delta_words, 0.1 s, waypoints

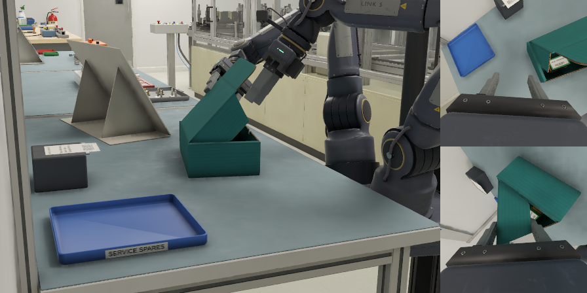R -1 256 1504, -33 45 -83, 70 71 10, 70. L 74 199 1192, -57 82 -4, 27 23 93, 62. Base. Camera 397, 0 25 97, 100 0 0

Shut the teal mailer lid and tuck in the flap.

R right 1 down 1 tipaway 0 close 6 L left 20 up 47 away 14 tipnear 7 cw 10 tipright 1 B500500500
